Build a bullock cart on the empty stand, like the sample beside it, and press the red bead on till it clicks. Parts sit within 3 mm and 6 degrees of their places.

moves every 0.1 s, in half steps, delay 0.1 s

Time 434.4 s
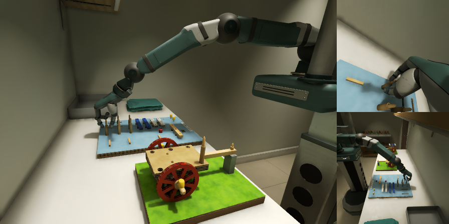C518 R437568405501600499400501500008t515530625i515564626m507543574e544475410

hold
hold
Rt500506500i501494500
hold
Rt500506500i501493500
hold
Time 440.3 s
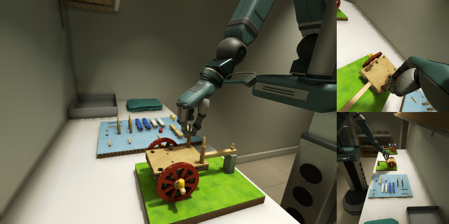C518 R512548351499600500410499456000t515536624i516558626m507545563e580421387

Rt500498500i500502500
Rt500496500i499504500
Rt500495499i499505499m500500502
Rm500497504
Rt500498500m500499507
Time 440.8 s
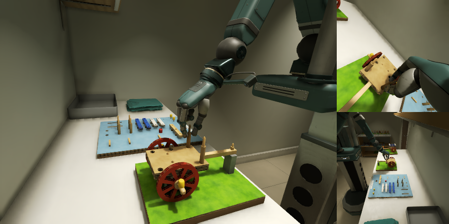C518 R512548351499600500410499456007t515531624i515562625m507544564e580421387

Rm500500504
R500494500m500500503
R500482500i500499500m499500502
R497466503
R494448505500502500500m500500502
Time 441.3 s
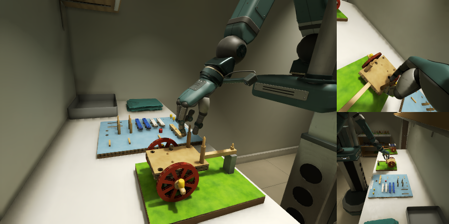C518 R512545351499600500410499456009t515530625i515564625m506543570e582419389

R474436513500506500500m500500502
R448434526500510500500m500500502
R426450540500514500500m500500502
R413474553500516500500m500501502
R409496561500518500500
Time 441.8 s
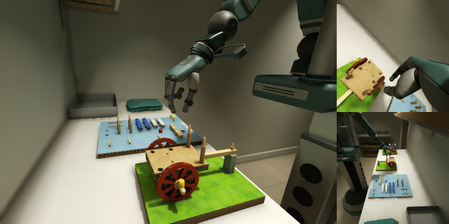C518 R502532356499600500408499462008t515530625i515564625m506543573e585415393

R409512567500518500500
R413522571500518500500
R417526573500518500500
R420530576500516500500
R424532577500516500500
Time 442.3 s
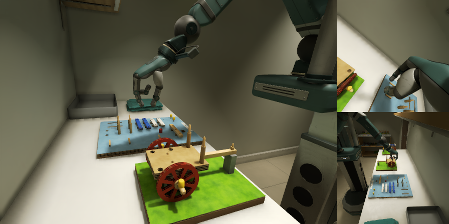C518 R477535375500600500402500479009t515530625i515563625m506543574e569427399

R428534582500516500500
R431532585500516503500
R435532586500516503500
R436532588500516500500
R439532591500514500500
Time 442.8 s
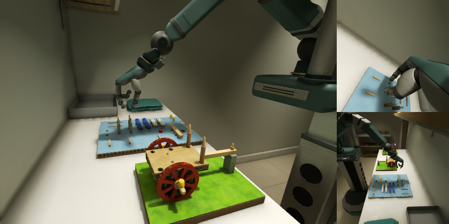C518 R460543394500600500400500492009t515530625i515563625m506544574e559437405

R443532592501514501500
R452532584500514503500
R463530572499512501500
R474528551500508500500
R486526529
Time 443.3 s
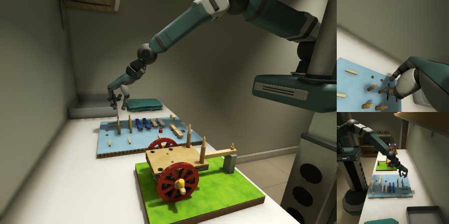C518 R446552417501600500400501506009t515530625i515563625m506544574e550455415

R495522513
R500512506
R501506501
hold
hold
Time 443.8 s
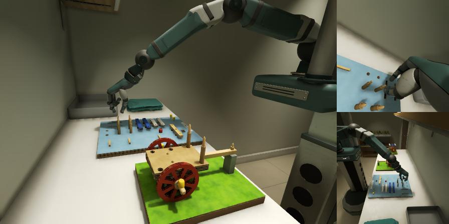C518 R445556419501600500400501506009t515530625i515563625m506544574e549458416

hold
R500510500
R500522500499500501500
R500534500
R500538500
R501536501500500500500
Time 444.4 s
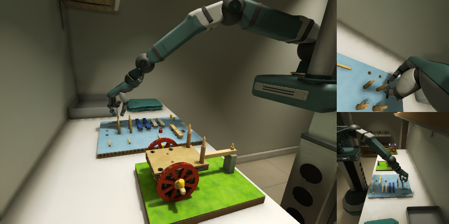C518 R445562419500600500400500507009t515530625i515563625m506544574e547462416

R499526501
R500518500
R500512500
R500508500
R500506500
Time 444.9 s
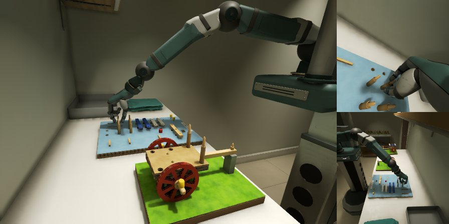C518 R445567419500600500400500507009t515530625i515563625m506544574e547465416

hold
hold
hold
Rt500506500i500496500
R501500501
Rt500505500i501495500
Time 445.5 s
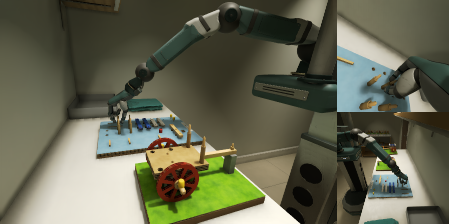C518 R445568419500600500400500507003t515534625i515561625m506544574e546466416

Rt500505500i501495500
Rt500502499i500498499
Rt501506498i501495498m500500498
Rt501508497i501493497m500500497
Rm500500497
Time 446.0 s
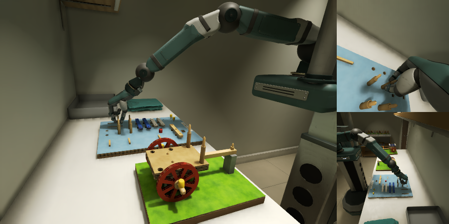C518 R445568419500600500400500507000t515536624i516559625m506544573e546466416

R500498500i501493498m500500497
R500494500m500500497
R500486500m500500497
R501478499m500500497
R501464499
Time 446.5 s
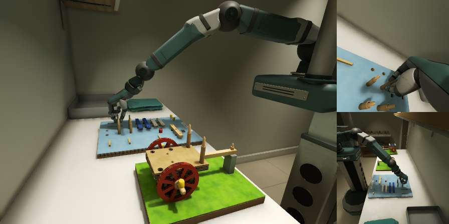C518 R445566419500600500400500507000t515536624i516559625m507544568e547465416

R502448496m500500497
R503430486500498500500
R510414472500496500500m500500497
R515410454500492500500
R521418437500490500500
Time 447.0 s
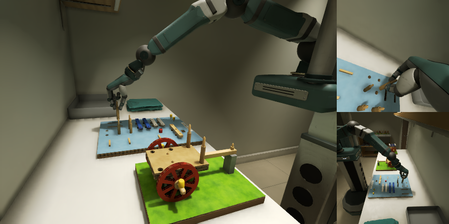C518 R446549415500600500400500505000t515536624i516559625m507544564e550454415

R528434423500488500500m500501499
R532448414500486500500
R537462407499484499500
R543474404499484499500
R547484403499484499500
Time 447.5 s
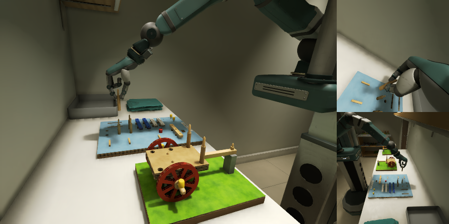C518 R454535394499600500400499492000t515536624i516559625m507545563e558439407

R550490403499484499500
R553496403500482500500
R557500405500482500500
R561504409500482500500
R565506411499484499500
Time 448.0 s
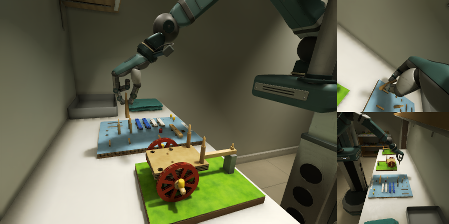C518 R469533367499600500403499476000t515537624i516559625m507545563e567430395

R566506412499484499500
R569508415500482500500
R573508417500482500500
R576510420500482500500
R579508423500482500500
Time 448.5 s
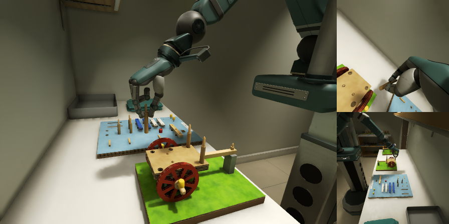C518 R485535348499600500407499462000t515537624i516559625m507545563e572426389

R581510426499482499500
R577510433499484499500
R565514446501486499500
R547518463500490500500
R526522479500494500500
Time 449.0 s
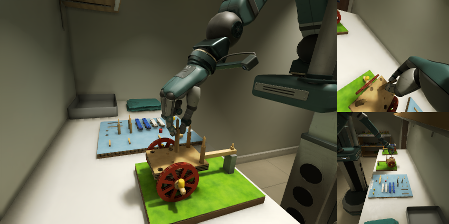C518 R505539331499600500414499448000t515537624i516559625m507545563e580423381

R512518489
R504512496
R501508499
hold
hold
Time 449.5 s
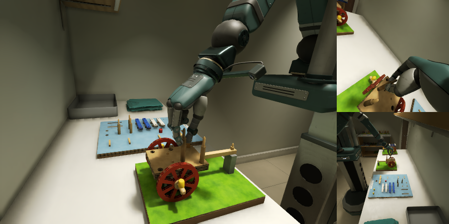C518 R506542330500600500415500447000t515537624i516559625m507545563e579424380

hold
R503502500500498503500
R504504502500496506500
R504510502500496506500
R503514500
R503518500
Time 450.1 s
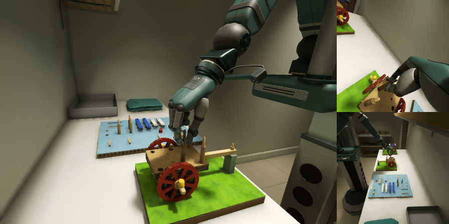C518 R506544330496600500416497445000t515537624i516559625m507545563e579425379

R500516500
hold
hold
hold
R500506500
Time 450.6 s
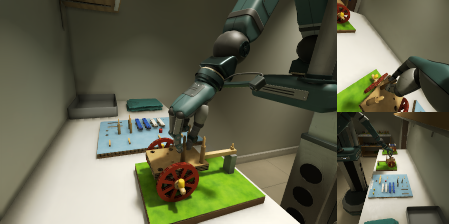C518 R506546330496600500416497445000t515537624i516559625m507545563e578426379

R500510500
R500510500
hold
R500502500
hold
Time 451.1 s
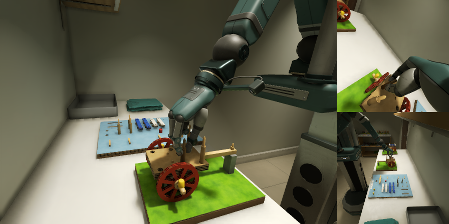C518 R506548330496600500416497445000t515537624i516559625m507545563e577427378

hold
hold
Rt500503499i500496499
Rt500501500i500499500
Rt500498500i500502500
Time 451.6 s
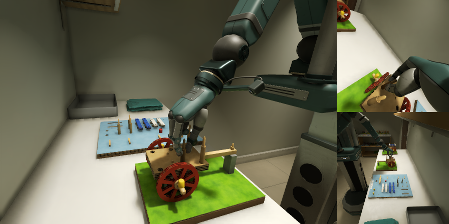C518 R506548330496600500416497445001t515536624i516559625m507545563e577427378

Rt500496500i500504500
hold
Rt500497500i500502500m500500501
Rt500498500m500498504
Rm500499504
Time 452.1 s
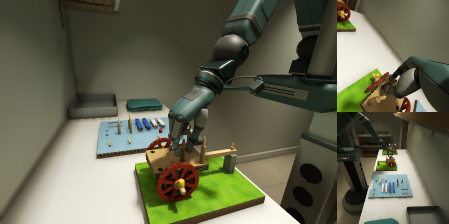C518 R506548330496600500416497445007t515532624i516563625m507545564e577427378

R501494501t500499500m500499507
R501484501i499500500
R496468504500502500500m500500503
R485452511500504500500m499500502
R466448525500508500500m499500502
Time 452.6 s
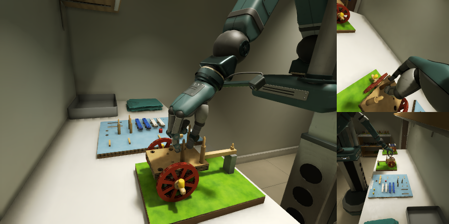C518 R506544331496600499416497446008t515531624i515563625m507543571e579424380

R443456544500514500500m500500502
R425474560501518499500m500500502
R417490570501518499500
R420504576500520500500
R424512580500520500500
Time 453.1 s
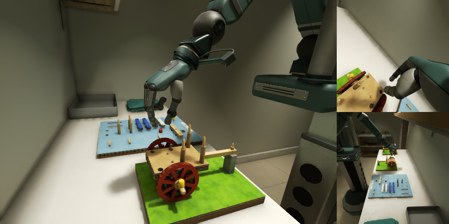C518 R491536342497600500410498456008t515531624i515563625m506543573e576424386

R427516583500518500500
R430520583500518500500
R434522585500518500500
R438524589500518500500
R441524592500518500500
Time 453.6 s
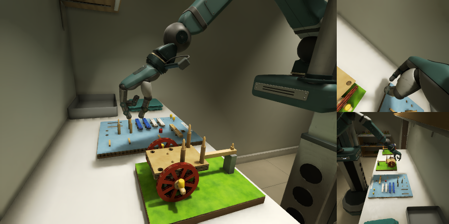C518 R471541365498600500404498474008t515531624i515563625m506543574e564434395

R443524592500518500500
R445522594500518500500
R447522597500516500500
R454522598500516500500
R457524599500516500500
